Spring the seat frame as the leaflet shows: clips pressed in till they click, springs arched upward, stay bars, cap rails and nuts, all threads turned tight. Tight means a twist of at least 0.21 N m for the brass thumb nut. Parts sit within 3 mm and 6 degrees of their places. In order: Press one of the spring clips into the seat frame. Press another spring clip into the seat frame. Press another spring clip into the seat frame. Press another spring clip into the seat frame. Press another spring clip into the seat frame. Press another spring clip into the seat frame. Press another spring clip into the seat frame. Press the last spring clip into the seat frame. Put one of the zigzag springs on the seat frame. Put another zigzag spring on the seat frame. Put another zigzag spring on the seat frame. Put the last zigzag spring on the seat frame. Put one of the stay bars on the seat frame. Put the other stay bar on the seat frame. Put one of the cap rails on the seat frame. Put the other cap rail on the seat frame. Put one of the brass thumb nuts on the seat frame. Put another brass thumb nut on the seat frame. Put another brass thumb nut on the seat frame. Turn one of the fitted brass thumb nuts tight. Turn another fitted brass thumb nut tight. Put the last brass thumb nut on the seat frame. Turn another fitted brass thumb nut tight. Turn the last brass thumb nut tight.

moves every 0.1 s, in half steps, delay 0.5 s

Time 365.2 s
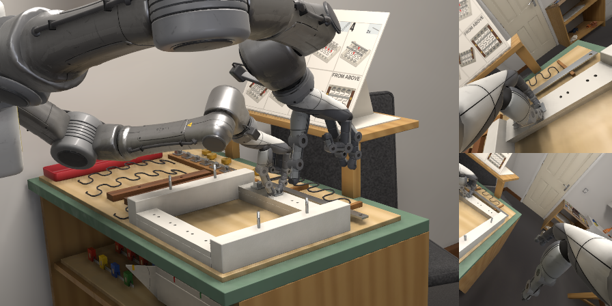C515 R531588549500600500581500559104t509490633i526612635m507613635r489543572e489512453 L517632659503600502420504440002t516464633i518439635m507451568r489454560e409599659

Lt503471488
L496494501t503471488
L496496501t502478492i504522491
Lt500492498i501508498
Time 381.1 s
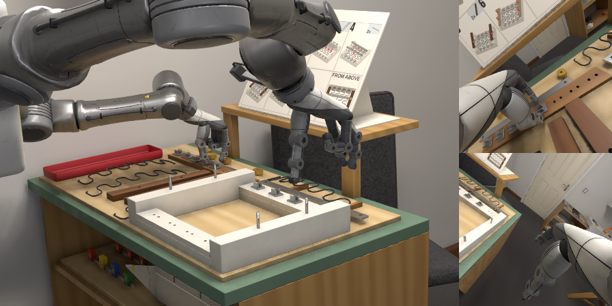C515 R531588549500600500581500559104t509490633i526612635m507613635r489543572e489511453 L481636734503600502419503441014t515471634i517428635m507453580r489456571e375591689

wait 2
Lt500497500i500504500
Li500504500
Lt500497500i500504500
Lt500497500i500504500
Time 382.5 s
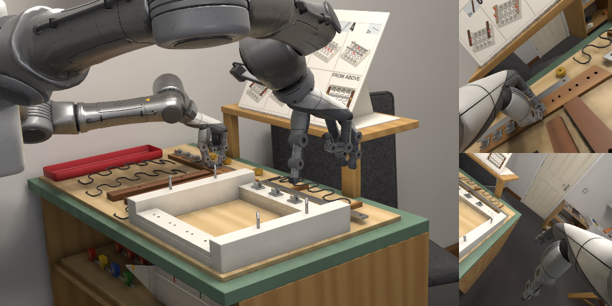C515 R531588549500600500581500559104t509490633i526612635m507613635r489543572e489511453 L481636734503600502419504441004t516465634i517436636m507453580r489456571e375592689

Lt501489497m500500497r500499497
L498496499
L498476499t501489497m500500497r500499497
L501454496
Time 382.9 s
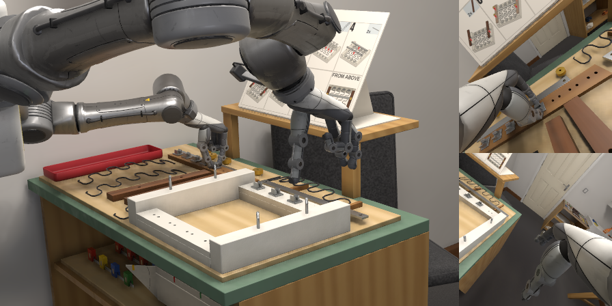C515 R531588549500600500581500559104t509490633i526612635m507613635r489543572e489512453 L481636734503600502419504441002t516463634i517437636m507453575r489456567e375592689

L511436474t501489497m500500497r500499497
L525434447
L539446422t501489497m500499497r500499498
L546464409
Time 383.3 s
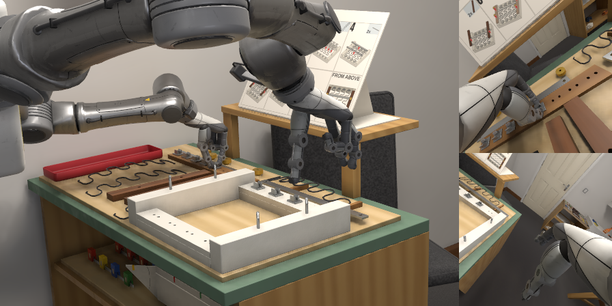C515 R531588549500600500581500559104t509490633i526612635m507613635r489543572e489512453 L481635734503600502419504441002t516463634i517437636m507453572r489455564e375591689

L550480404
L550488404
L548492403500498500500e555506468
L548494403
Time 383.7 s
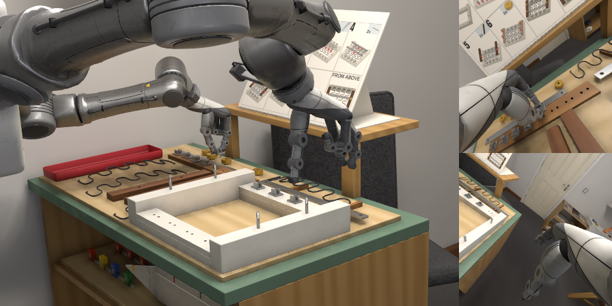C515 R531588549500600500581500559104t509490633i526612635m507613635r489543572e489511453 L486623724503600502419504441002t516463634i517437636m507452569r489454561e379589689

L548496403
L550498404
L550498404
L550498404
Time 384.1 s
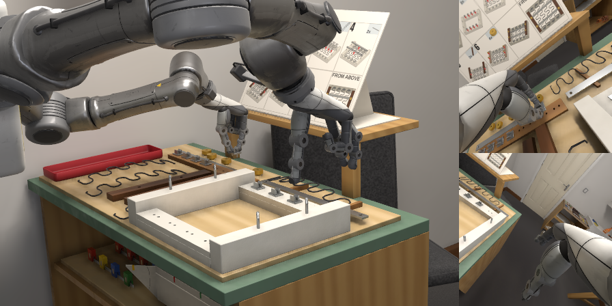C515 R531588549500600500581500559104t509490633i526612635m507613635r489543572e489511453 L497620704503600502420504441003t516463634i517437636m507451568r489454560e389592683

L548496403e561496453
L548498403e560492450
L547496405e559490444
L548498403e560488440
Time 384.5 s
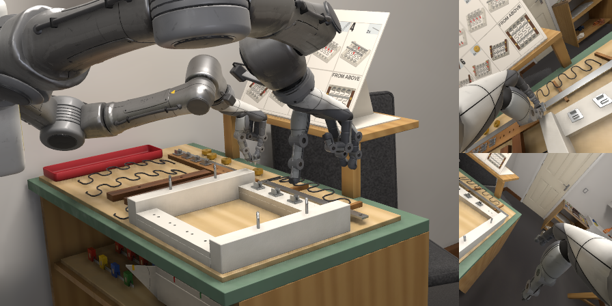C515 R531588549500600500581500559104t509490633i526612635m507613635r489543572e489511453 L508620683503600502420504440003t516463634i517437636m507451568r489454560e400593674

L548500403e559486438
L550502404e558482433
L548506403e555480428
L544512409e551480429
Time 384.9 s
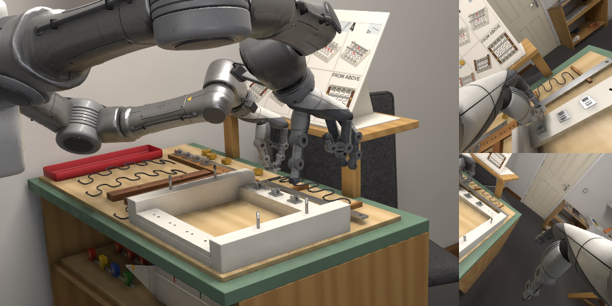C515 R531588549500600500581500559104t509490633i526612635m507613635r489543572e489511453 L519619663503600502420504440003t516463634i517437636m507451568r489454560e413593663

L535520429e537480448
L521524454e527480472
L508516479498498499500e513486491
hold
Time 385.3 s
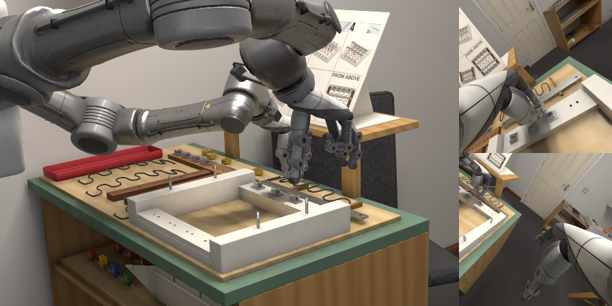C515 R531588549500600500581500559104t509490633i526612635m507613635r489543572e489511453 L530620642502600502420503440003t516463634i517437636m507451568r489454560e424589649

hold
hold
hold
hold
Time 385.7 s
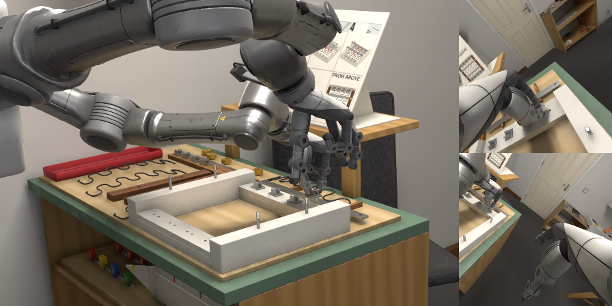C515 R531588549500600500581500559104t509490633i526612635m507613635r489543572e489512453 L536625631502600502420503440003t516463634i517437636m507451568r489454560e430586642

L498510501
L497522503
L498526501501502498500
L498522501e501496504
L496514501
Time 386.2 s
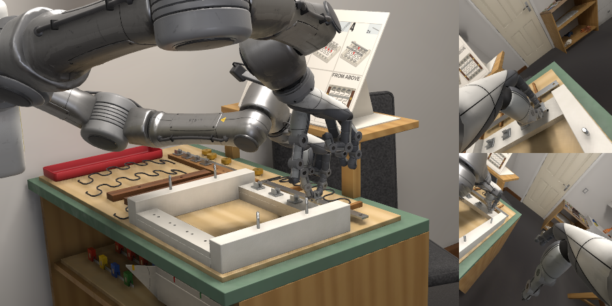C515 R531588549500600500581500559104t509490633i526612635m507613635r489543572e489512453 L536625631503600502420503440003t516463634i517437636m507451568r489454560e430586643

hold
hold
hold
hold
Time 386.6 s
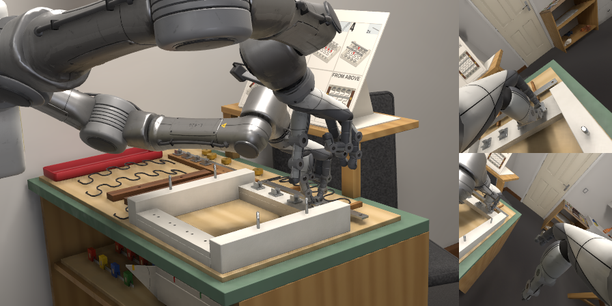C515 R531588549500600500581500559104t509490633i526612635m507613635r489543572e489512453 L536630631503600502420503440003t516463634i517437636m507451568r489454560e429587642

hold
hold
L496496501
hold
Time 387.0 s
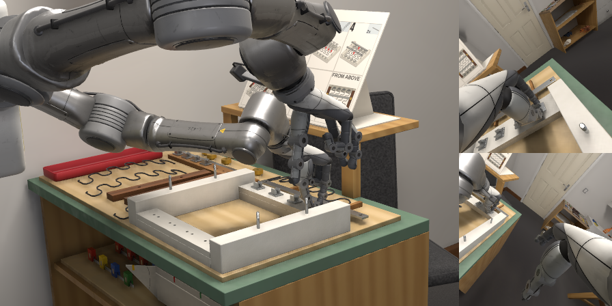C515 R531588549500600500581500559104t509490633i526612635m507613635r489543572e489512453 L536631631503600502420504440003t516463634i517437636m507451568r489454560e429587643

hold
L498498501
L498500501t503486495i502513495m500500501r500500501
L498506501t504476490i504523490
L496514501t505470487i505528486
L496520501t505470487
L496526501t505470487i506529486
L498532501t503471487m500500499r500499499
L498534501t503471487e503500497
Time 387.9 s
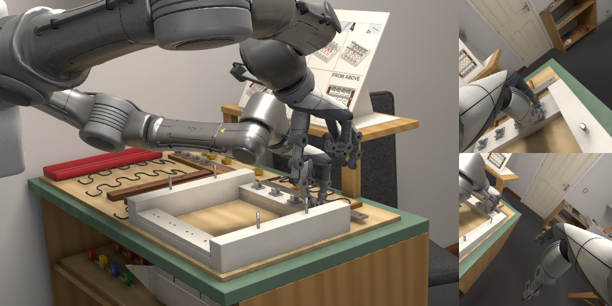C515 R531588549500600500581500559104t509490633i526612635m507613635r489543572e489512453 L536631632503600502420504440002t516463634i518438635m507451568r489454561e429587643

L497534503t503471488e504498501
L497532503t503471488
L497522503t503471488
L497510503t503471488e503496505
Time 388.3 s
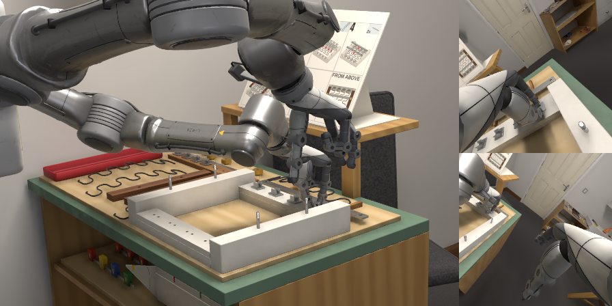C515 R530588548500600500581500559104t509490633i526612635m507613635r489543572e489512453 L536632631504600502420505441001t517462633i517438635m507451568r489454561e429587642

L495502503t503471488e504492507
L495494503t503470487
L496492501t504470487
Lt504470487
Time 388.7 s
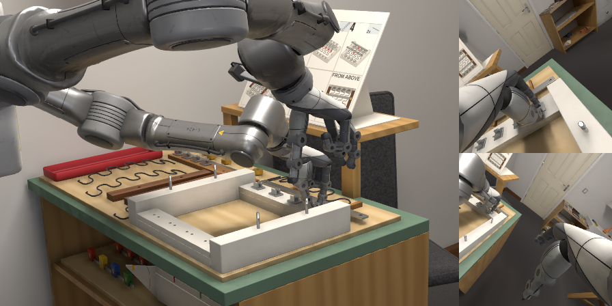C515 R530588548500600500581500559104t509490633i526612635m507613635r489543572e490512453 L536632631504600502420505441001t517462633i517438635m507451568r489453560e429586644

Lt504470487
L496494501t504470487
Lt504470487
L496496501t504470487
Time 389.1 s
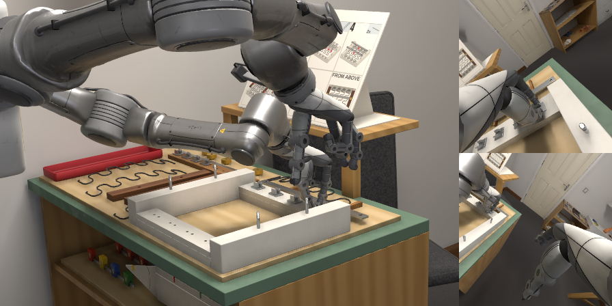C515 R531588549500600500581500559104t509490633i526612635m507613635r489543572e489512453 L536632631503600502420504440002t516463634i517438635m507451568r489453560e429585645

L496498501t502477491i504522490
Lt500492498i501508498
Lt500501500i499500500
Li497500500
Li499500499
Lt500501499i500500499
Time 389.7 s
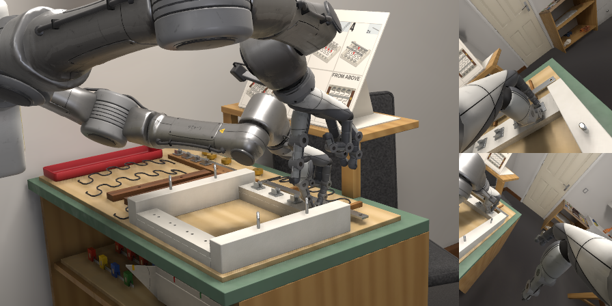C515 R531588549500600500581500559104t509490633i526612635m507613635r489543572e489511453 L536632631503600502420504440002t516463634i518438635m507451568r489453560e429585645

Lt499503499i499498499
Lt499507500i499493500m500501503r500501503
Li499491500m500501505r500503507
Lt499503501i499494500m500503506r500503507
L496496501i500498500m499501507r500502507
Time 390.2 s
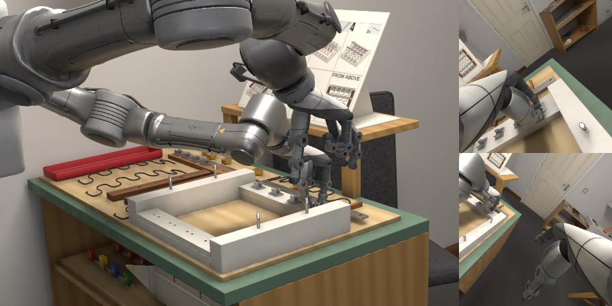C515 R531588549500600500581500559104t509490633i526612635m507613635r489543572e489512453 L536631631503600502420504440005t516465634i517436635m507451567r489453560e429585645

L495478505m499500505r500501505
L489460516m500499505
L473458544m500499504
L457470573r500500501
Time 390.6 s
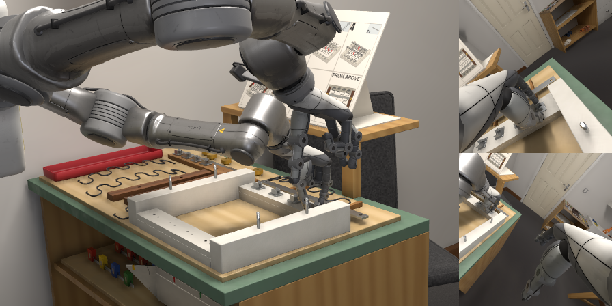C515 R531588549500600500581500559104t509490633i526612635m507613635r489543572e489512453 L536632632503600502420504440014t515471634i516428635m507453571r489455565e429585645

L447482591e455506572
L447486593e453502572
L444492594e450502567
L447494593
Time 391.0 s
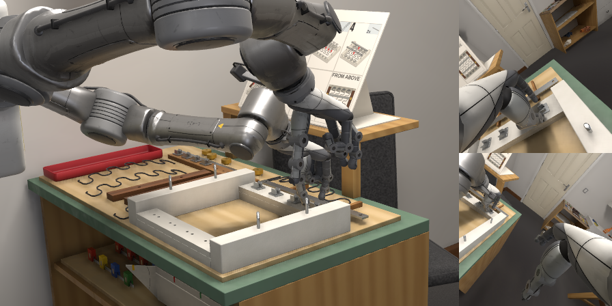C515 R531588549500600500581500559104t509490633i526612635m507613635r489543572e489512453 L535626634503600502420504440014t515471634i516427635m507454578r489457571e427584650

L447496593
L447496593
L444496594
L444496594e444490553
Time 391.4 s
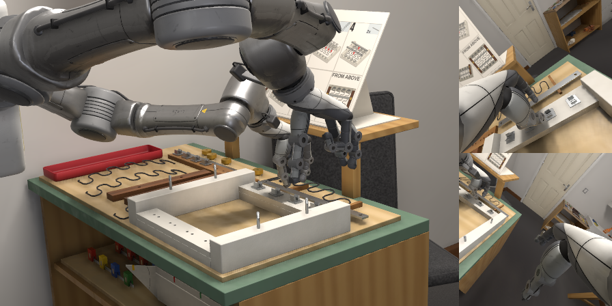C515 R531588549500600500581500559104t509490633i526612635m507613635r489543572e489512453 L525623653504600502420504440014t515471634i516427635m507453580r489457571e416586666

L444496594
L447496593
L446496595
L446496595
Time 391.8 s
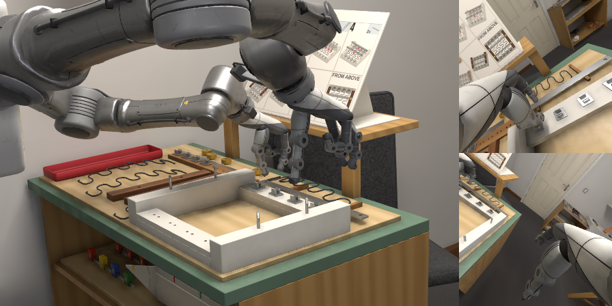C515 R531588549500600500581500559104t509490633i526612635m507613635r489543572e489511453 L514622672503600502420504441014t515471634i516427635m507453580r489457571e403587677

L445496593500502500500e448480537
L445496593e450476536
L444496594
L444500594
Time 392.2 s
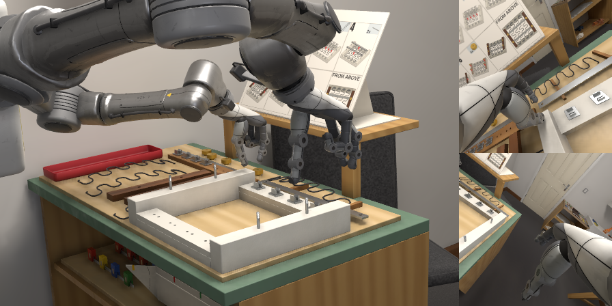C515 R531588549500600500581500559104t509490633i526612635m507613635r489543572e489511453 L503622692503600502420504441014t515471634i516427635m507453580r489457571e391585687

L446502595
L447506593
L447516591
L450526583
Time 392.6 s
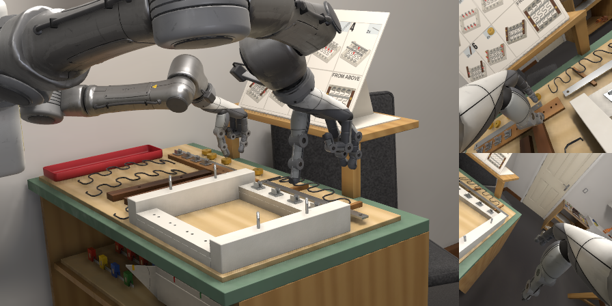C515 R531588549500600500581500559104t509490633i526612635m507613635r489543572e489511453 L492621712503600502419504441014t515471634i516427635m507453580r489457571e379581695

L462536560
L478538535
L490526514
L495508503502500501500
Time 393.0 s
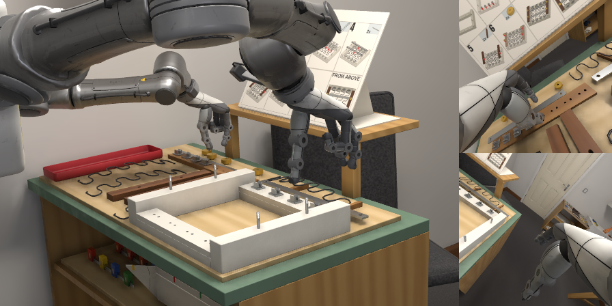C515 R531588549500600500581500559104t509490633i526612635m507613635r489543572e489511453 L481623732503600502419504441014t515471634i516427635m507453580r489457571e370577699

hold
hold
hold
hold
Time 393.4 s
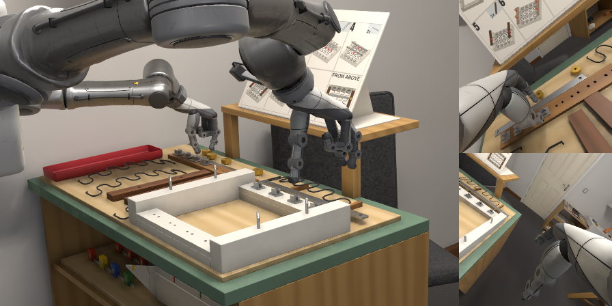C515 R531588549500600500581500559104t509490633i526612635m507613635r489543572e489511453 L474630743503600501419503441014t515471634i516427635m507453580r489457571e368579698

L501500498
hold
hold
hold
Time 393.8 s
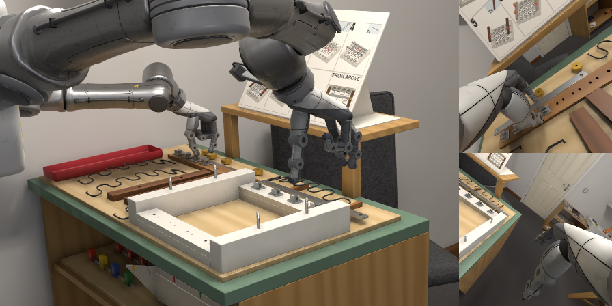C515 R531588549500600500581500559104t509490633i526612635m507613635r489543572e489511453 L474631743503600502419504441014t515471634i516427635m507453580r489457571e368579698

L499508498
L499520498
L499526498e509506496
L498522499
L498512499
hold
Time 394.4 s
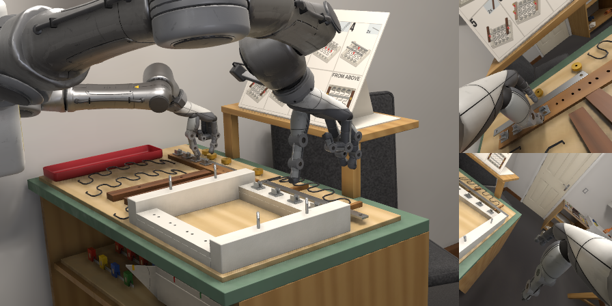C515 R531588549500600500581500559104t509490633i526612635m507613635r489543572e489511453 L474631743503600502419504441014t515471634i516427635m507453580r489457571e368579698

hold
Lt500498500
Lt501495500i500504500
hold
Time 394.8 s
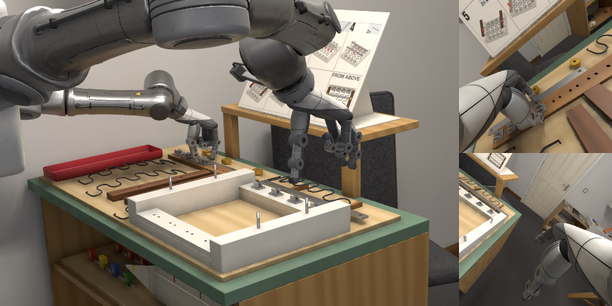C515 R531588549500600500581500559104t509490633i526612635m507613635r489543572e489512453 L475636743503600502419504441014t515471634i516427635m507453580r489457571e369580697

Lt501496500i500504500
Lt501496500i500504500
Li500504500
Lt500496500i500504500
Lt500496500i500504500
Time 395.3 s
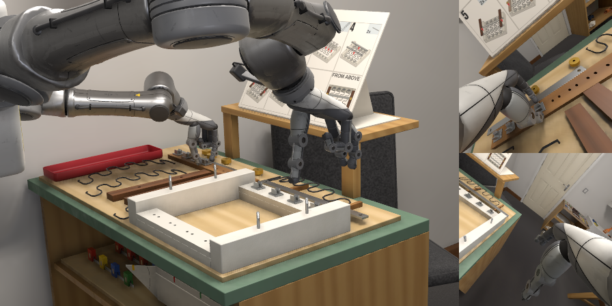C515 R531588549500600500581500559104t509490633i526612635m507613635r489543572e489512453 L475636743503600502419504441009t516467634i517430635m507453580r489457571e369581697

Lt500500499i500501500
Lt500496498i501505498r500500499
Lt501492497i502509497m500500497r500500497
Lt501489497i502511497
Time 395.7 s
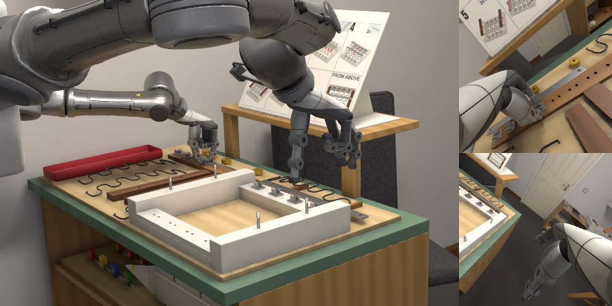C515 R531588549500600500581500559104t509490633i526612635m507613635r489543572e489512453 L475636743503600502419504441004t516463634i517434636m507453580r489457571e369581697

Lt501489497i501509497m500500496r500500497
L498498499t501489497m500500497r500500497
Lt501490497i501509497m500500497r500500497
Lt501490497m500500497r500500497
Lt501490497m500500497r500499497
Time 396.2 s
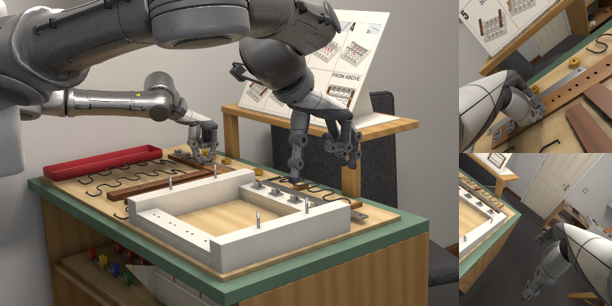C515 R531588549500600500581500559104t509490633i526612635m507613635r489543572e489512453 L475636743503600502419504441002t516463634i517436635m507453578r489457569e369581697

L498494499
L498478493t501490497m500500497r500499497
L495462482
L487458449t501490497m500500497r500499498
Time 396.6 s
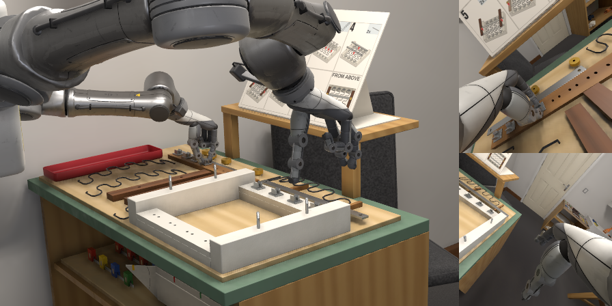C515 R531588549500600500581500559104t509490633i526612635m507613635r489543572e489512453 L475636743503600502419504441002t517462634i517436635m507453575r489457566e369581697

L480464415
L477470398t501490497m500499498r500498499
L476472392
L476474392
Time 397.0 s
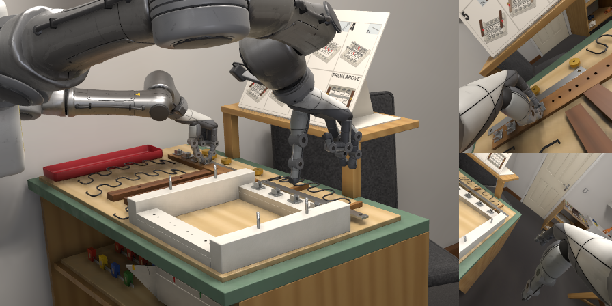C515 R531588549500600500581500559104t509490633i526612635m507613635r489543572e489512453 L474634742503600502419504441002t517462634i517436635m507452571r489456562e367579698

L476476392498498501500
L476476392e491512493
L477474390
L476474392
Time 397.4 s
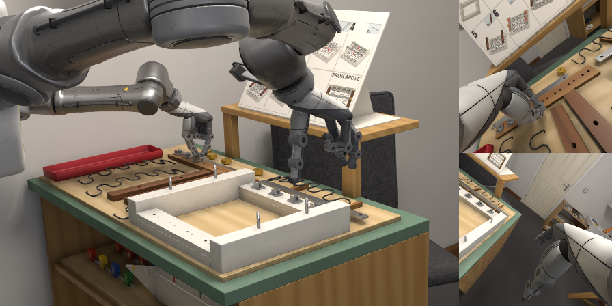C515 R531588549500600500581500559104t509490633i526612635m507613635r489543572e489512453 L471626725503600503419505441002t517462634i517436635m507452569r489454561e359582698

L476476392
L476476392
L477476390
L477476390
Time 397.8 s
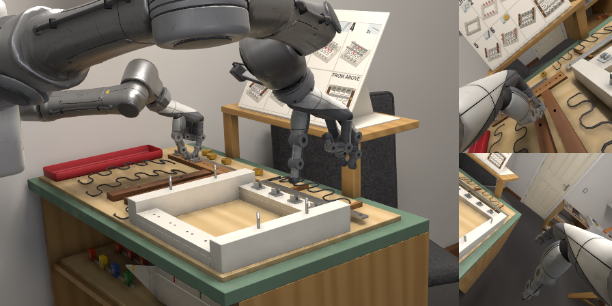C515 R531588549500600500581500559104t509490633i526612635m507613635r489543572e489512453 L466621702504600503420505440002t517462634i517436635m507451568r489453561e356585696

L476476392e546522478
L477478390e553524473
L475486389e558530464
L477500390e559536454
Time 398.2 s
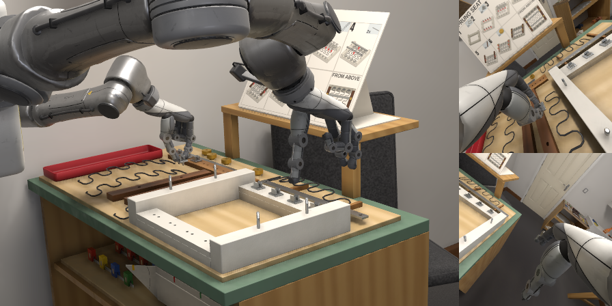C515 R531588549500600500581500559104t509490633i526612635m507613635r489543572e489512453 L462616680504600503420504440002t517462634i517436635m507451568r489453561e359591693

L478514394499500502500e552540448
L480534409e532540451
L484552431e509536459
L489558459e491528474
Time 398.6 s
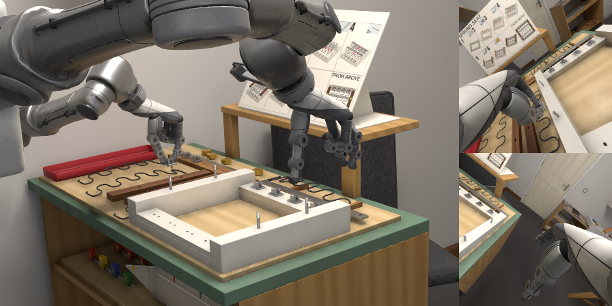C515 R531588549500600500581500559104t509490633i526612635m507613635r489543572e489512453 L457611657504600502420504440002t517462634i517436635m507451568r489453561e369596687

L493554481e481520486
L495534495e485510494
Le494502498
hold
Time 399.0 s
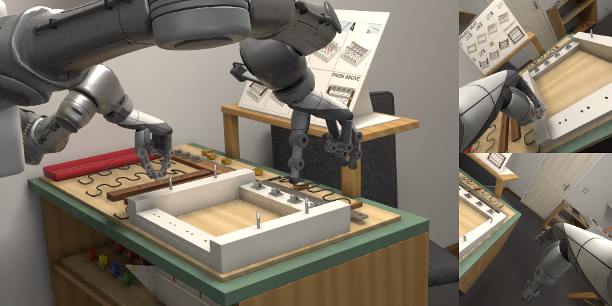C515 R531588548500600500581500559104t509490633i526612635m507613635r489543572e489512453 L453616636503600503420504440002t517462634i517436635m507451568r489453561e375605677

hold
L498510499500498500500
L498522501
L498526501
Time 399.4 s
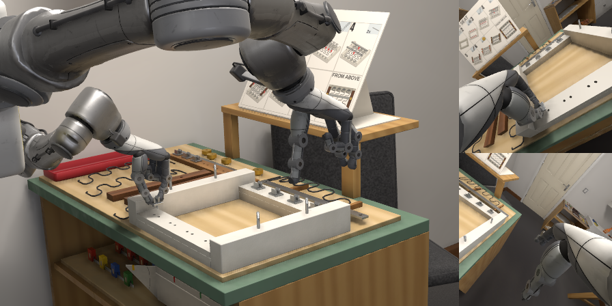C515 R531588549500600500581500559104t509490633i526612635m507613635r489543572e489512453 L452625632503600503420504440002t517462634i517436635m507451568r489453561e373607675

L498522501
L498514499
hold
hold
